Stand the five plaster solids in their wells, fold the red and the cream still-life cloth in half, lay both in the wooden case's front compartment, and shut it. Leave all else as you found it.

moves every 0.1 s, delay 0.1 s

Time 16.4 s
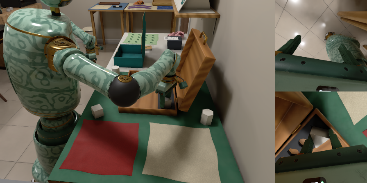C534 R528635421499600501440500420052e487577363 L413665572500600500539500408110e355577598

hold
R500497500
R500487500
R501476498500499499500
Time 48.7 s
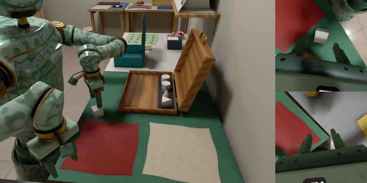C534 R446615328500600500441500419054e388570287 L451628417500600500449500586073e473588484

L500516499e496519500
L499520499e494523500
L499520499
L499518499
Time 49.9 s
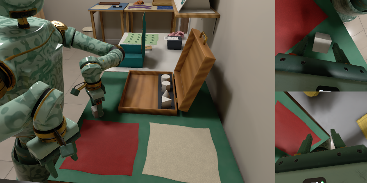C534 R446615328500600500441500419054e388570287 L451640416500600500449500586055e469600484

hold
L499497500
L499487500500500500494
L501476501
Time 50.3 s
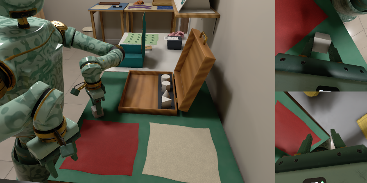C534 R446615328500600500441500419054e388570287 L451639416500600500449500586041e469600484

L509471508500497500500e508476508
L519473517500492500500
L533480528500483500500
L543487536500475500500
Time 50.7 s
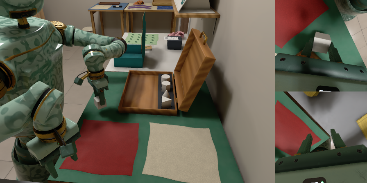C534 R446615328500600500441500419054e388570287 L456628421500600500442500581041e472590488

L548490541500467500500e495488547
L548491542501462500500e493487543
L547491540501460500500e492485537
L545492538501459500500e492485531
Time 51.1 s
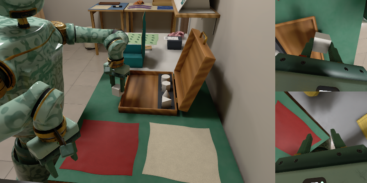C534 R446615328500600500441500419054e388570287 L476624438499600500410500543041e471584507

L542492536501459499500e492486526
L541492535500458499500
L541492534500458499500
L541492535500459500500
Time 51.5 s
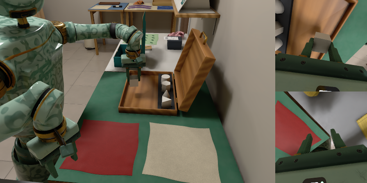C534 R446615328500600500441500419054e388570287 L495621454500600500401500483041e467578518

L543492537501459500500
L546493539501459500500
L547496541501459499500
L546499542500459499500
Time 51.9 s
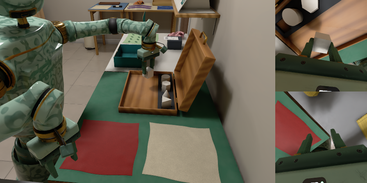C534 R446615328500600500441500419054e388570287 L513618470499600500429499429041e465573523

L545506542500460499500
L544511541501463499500
L538516536501472499500
L529518528501482499500
